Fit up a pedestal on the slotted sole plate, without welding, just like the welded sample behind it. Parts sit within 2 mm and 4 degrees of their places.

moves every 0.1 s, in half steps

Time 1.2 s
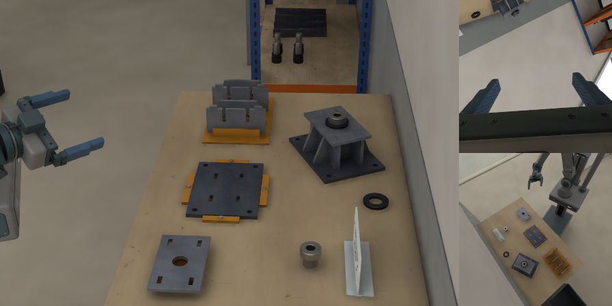C533 R431659523576507565444457571110e361581526

hold
B505500494
B517500480
B534499460
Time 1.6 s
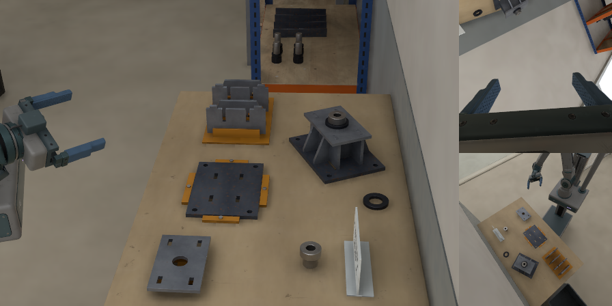C533 R433658521578507562446457572110e363581526

R506502500 B548498443
B556497434
R500500497 B556497435
B549497443
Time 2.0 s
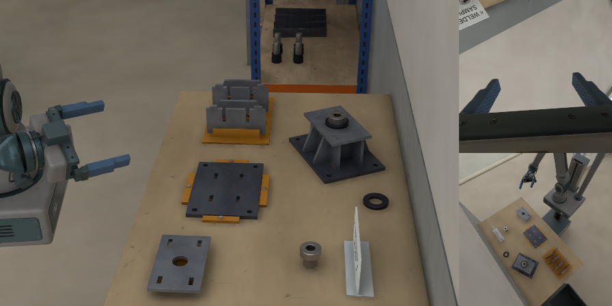C533 R448659508588507548459457581110e378581525

B535498459
B518499479
R496498501
R497498503
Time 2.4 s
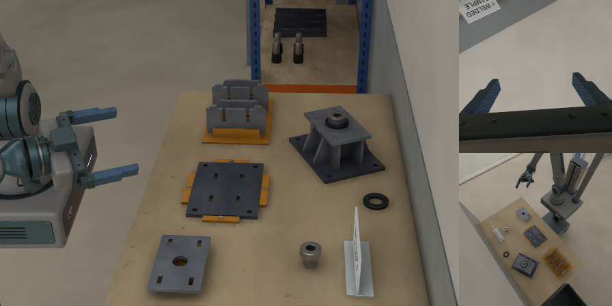C533 R452658503590507543464457583110e385581524

hold
hold
hold
hold
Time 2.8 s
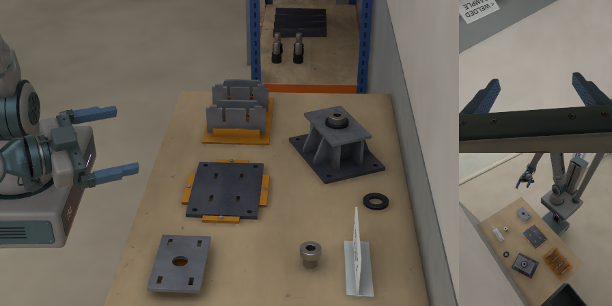C533 R452658503590507543464457583110e385581524

hold
R501500501
R503502503499498501500
R506506506499496501500
R508508509497494503500
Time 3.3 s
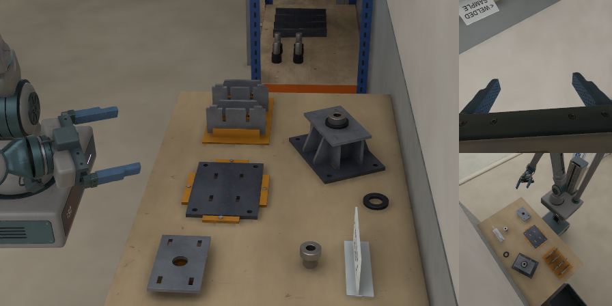C533 R453659504589508544463458583110e385581524

R510510510497494503500
R513512513496492504500
R516514516496490504500e518502496
R517516517496488507500e523502497
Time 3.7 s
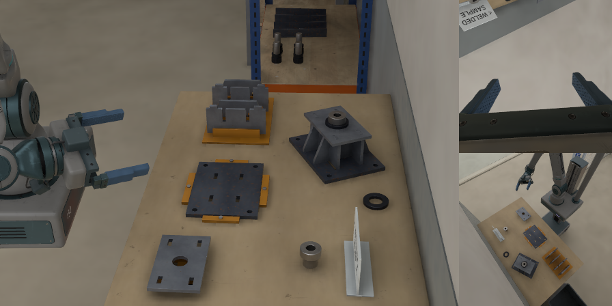C533 R455662506586511549459459581110e387582523

R518520521496486507500e523502497
R518522524493484507500e521504496
R521524527490484507500e524504496
R524526530490482507500e525502497
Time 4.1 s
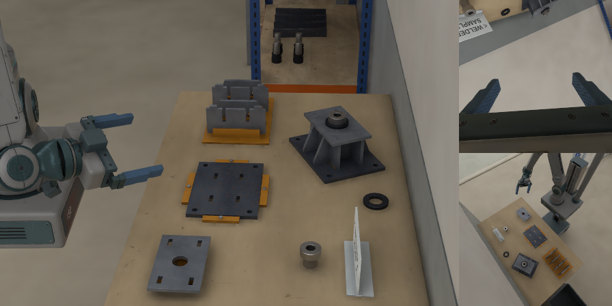C533 R459666511580518558452461579110e392582522

R524528533489480508500e530504496
R524530535489478508500e533504499
R524532538487478510500e535504501
R525534540487476510500e537506503
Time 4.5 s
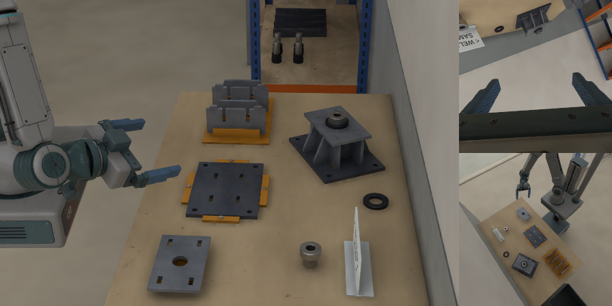C533 R464672519569528567443464574110e398583521

R524536541484474510500e540506506
R523538542483472508500e542506509
R523540545483472508500e545506511
R523540545482470507500e545506514
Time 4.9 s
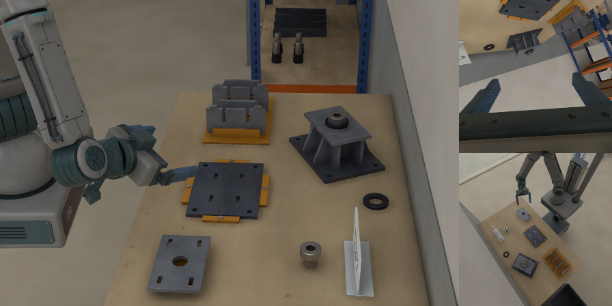C533 R469680527553539575431468565110e406584523

R521542547480470508500e547506518
R520542548479468507500e547506524
R520542551477466506500e548506528
R520544551476464504500e549508533
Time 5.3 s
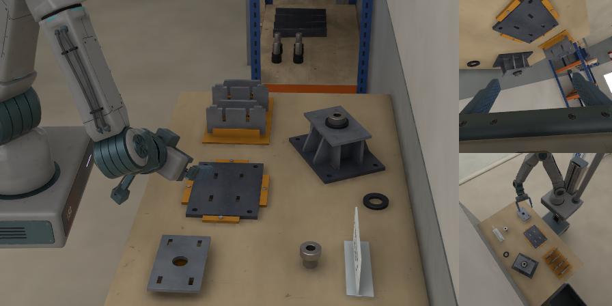C533 R473689537533553578419473552110e416586527

R518542552476464504500e548506540
R517542551475464503500e547508544
R517542551473464501500e544508547
R517542551473462499500e542508551
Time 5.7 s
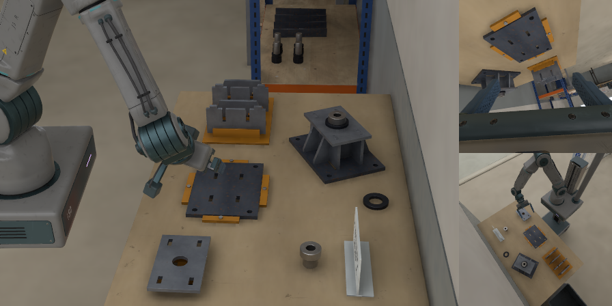C533 R476697547513567574408480534110e426588535

R515540552473460499500e539508557
R515538552472460497500e537510562
R518536552473460496500e530508567
R518532552473460493500e527510569
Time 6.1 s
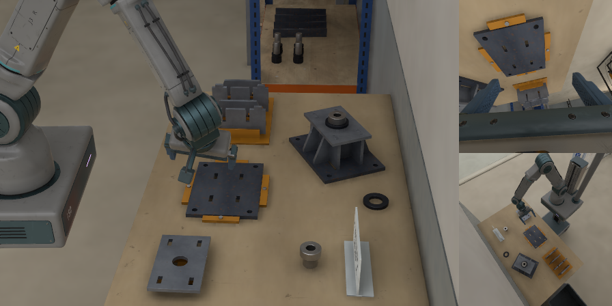C533 R480705558496579561401486510110e433590547

R518530552473458493500e521510572
R520528554473458490500e515508575
R520526557473458490500e511510576
R520522557473458487500e506508579
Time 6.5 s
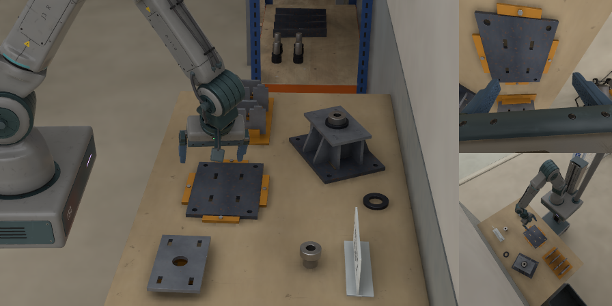C533 R483710567487588545401492487110e437592561

R521518558475458486500e498508578
R521514561476458484500e493508578
R521512564479458484500e489510576
R520508565479458484500e483510576
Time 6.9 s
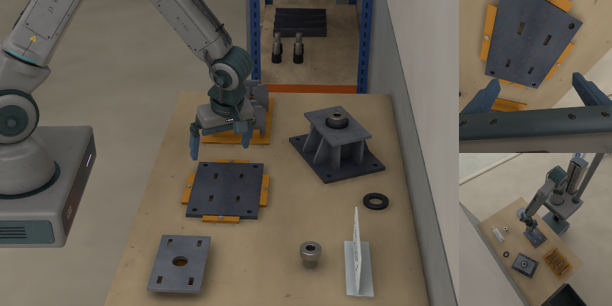C533 R488713581486596524410497456110e436594577

R520506568480458483500e477510573
R518502569482460482500e472510571
R518498572483460480500e467508566
R515496572483462480500e465508564
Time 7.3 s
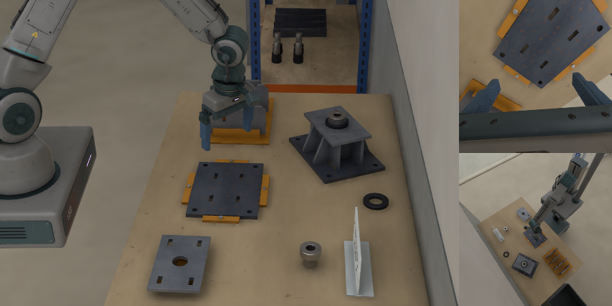C533 R491714595494599508426501433110e431596591

R513494572484462482500e463508559
R510492575486464480500e460508556
R507490575487466482500e457508551
R504488575489466483500e457508548
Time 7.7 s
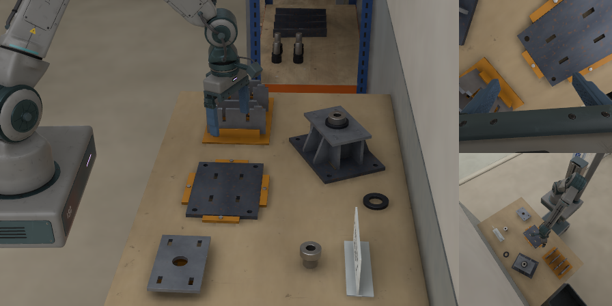C533 R493712609506600498445502417110e423597603

R503486574490468482500e457508542
R500486571492470483500e456506538
R497484568493472484500e458506534
R496484564493474484500e460506531
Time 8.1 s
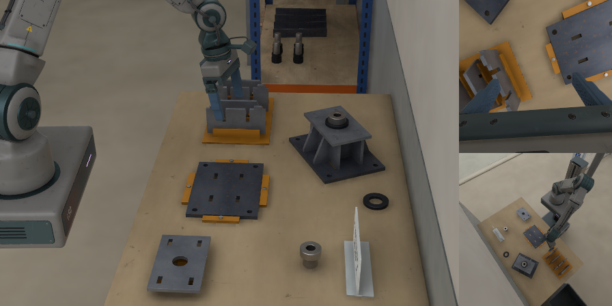C533 R493709623518598495464502407110e415599610

R494486562494476486500e462504527
R493486558496478487500e465506524
R491486554496478487500
R491486548497482489500
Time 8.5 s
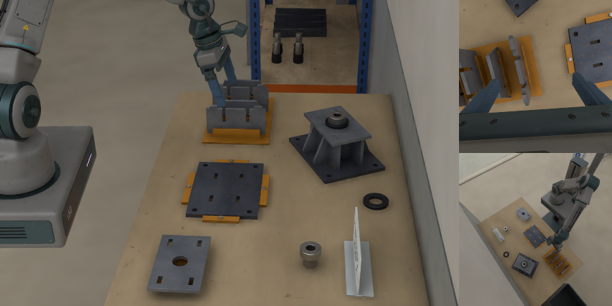C533 R492706635528596495479501402110e408600615

R490488541497484492500
R491490534497486492500
R494492528499488493500
R494494523499492496500
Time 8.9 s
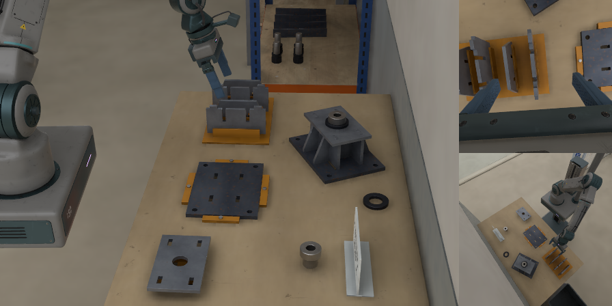C533 R490705641533594496488500401110e403600617

R496494516500496497500
R497498508499498499500
hold
hold
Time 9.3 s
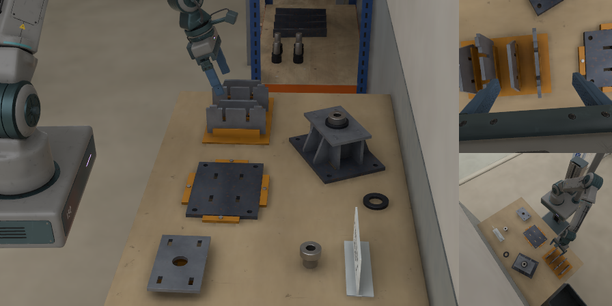C533 R490704643534594496489500401110e402600618

R507516499500500500460e506510508
R513532496501498499460e516518516
R520550494501498499460e527524518
R523558494500500500468
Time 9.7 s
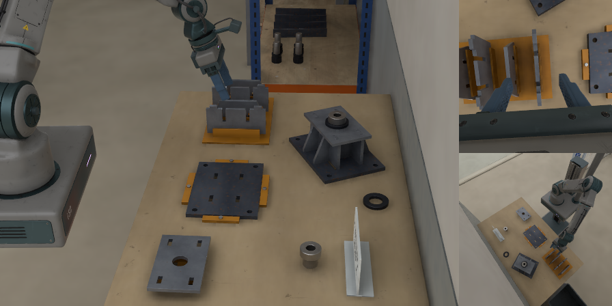C533 R492711642534594497490500400069e405603620

R521562496500500500500
R520564497
R518564496
R518562496
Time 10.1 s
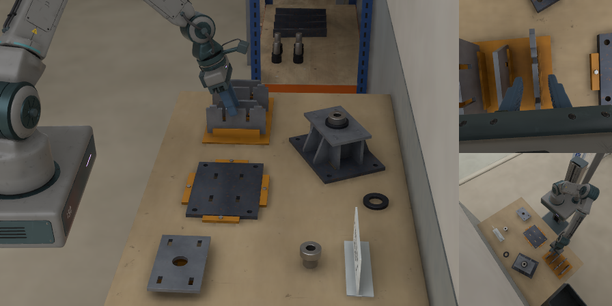C533 R496722642534594497490500401037e412610624

R516552499
R511538500
R506520500
hold
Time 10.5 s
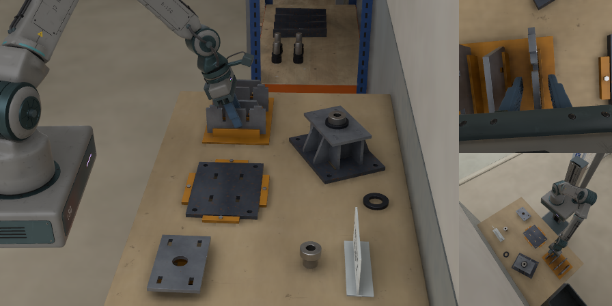C533 R499731642534594497490500401037e417615626

hold
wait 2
R500500497
R499502496500500500486
hold
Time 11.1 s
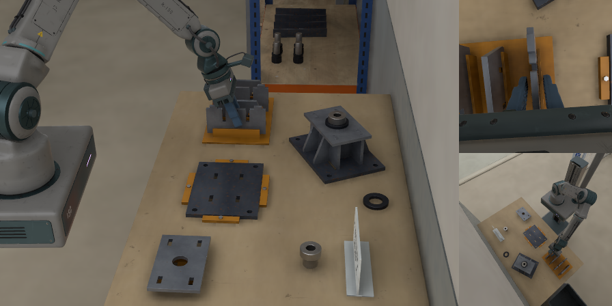C533 R498731641534594497490500401024e417615626

hold
hold
R500498500500500500476
hold
hold
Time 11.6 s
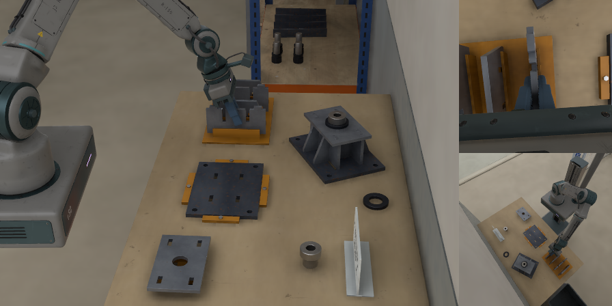C533 R498731641534594497490500401008e417615626

hold
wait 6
R500476500
R500452500
R500418500
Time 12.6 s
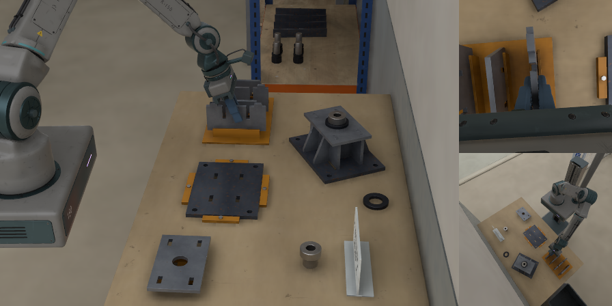C533 R499727641534594496490500401008e416613625

R499394496501496499500
R499390482500486500500
R501402467500476500500
R502436456500468500500
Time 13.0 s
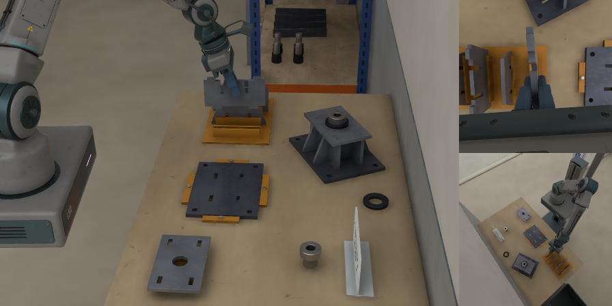C533 R498708638534594500499500400008e411601615

R502466451500464500500
R499488448500460500500
R502494448500460500500
R500494446500460500500
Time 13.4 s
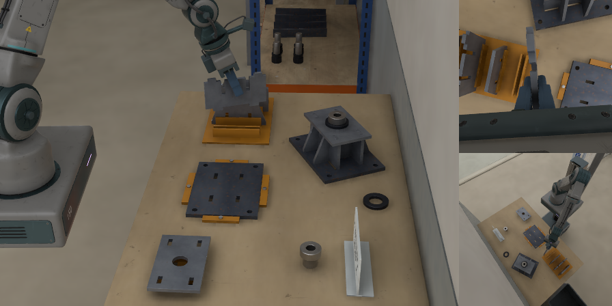C533 R499704629533594509525500403008e416592600

R500496446500460500500
R500496446500460500500
R500496446500460500500
R500496446500460500500
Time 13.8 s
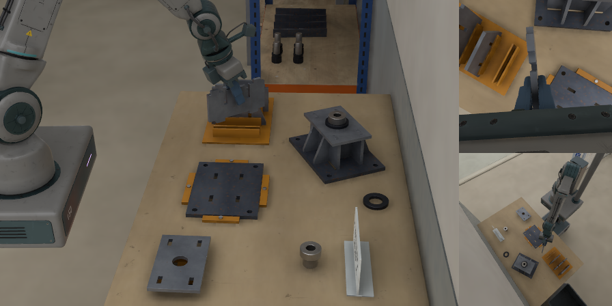C533 R499704618529594518551500414008e422588585

R499496445500460500500e521492439
R499496445500460500500e518494442
R497496446500460500500
R497496446500460500500
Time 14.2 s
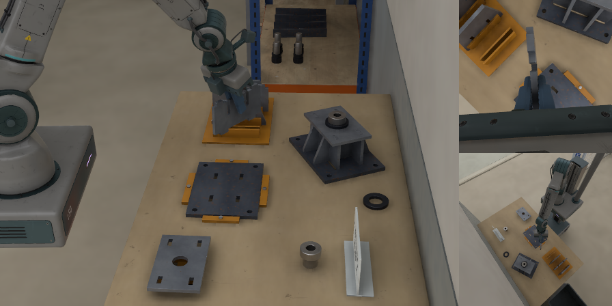C533 R499704608523594526573501432008e426587573

R497496446500460500500
R497496446500458500500
R499498445500458500500
R499498445500460500500
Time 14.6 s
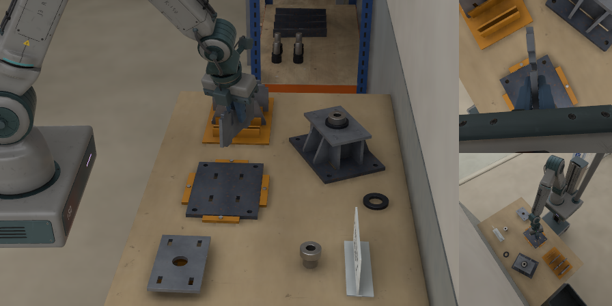C533 R498704598516594531588501452008e429587563

R499498445500460500500
R496508448500462500500
R497524449500464500500
R497546460500472500500
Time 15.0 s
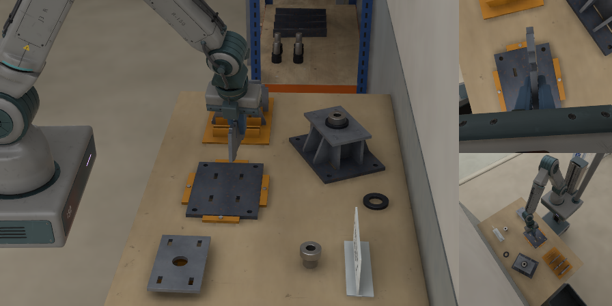C533 R498706587506594534598501481008e434589556

R500562475500482500500
R497572489500490500500
R500572494
R499560499
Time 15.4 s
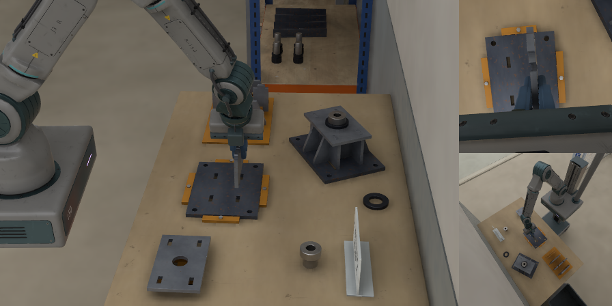C533 R498721583503594535600501490008e444596551

R499544499
R497522497
hold
hold
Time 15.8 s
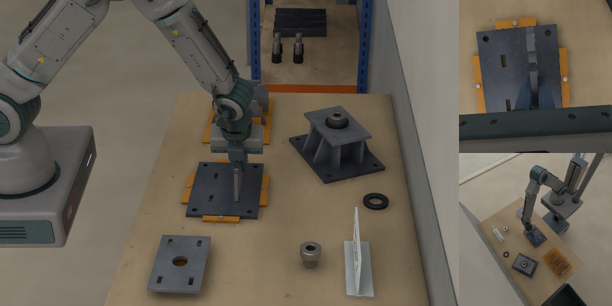C533 R498727583503594535599501490008e448600550

hold
R500496500
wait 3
R500498500
hold
hold
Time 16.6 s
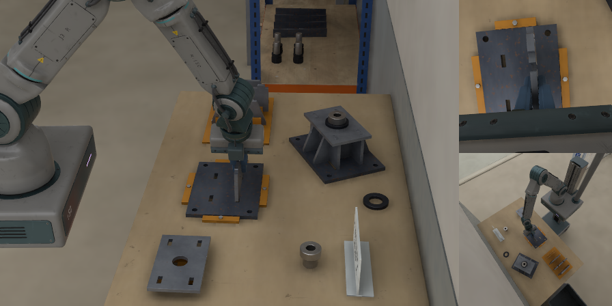C533 R498727583503594535599501490008e448600550

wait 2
R497496500
R496500501
R496504501e503502506
R499506501e506506506
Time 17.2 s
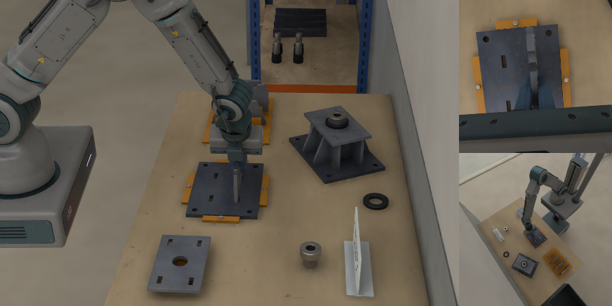C533 R498728583503594535599501490008e448600550

R500508500e506506503
R500508497
R500508497
R499506499
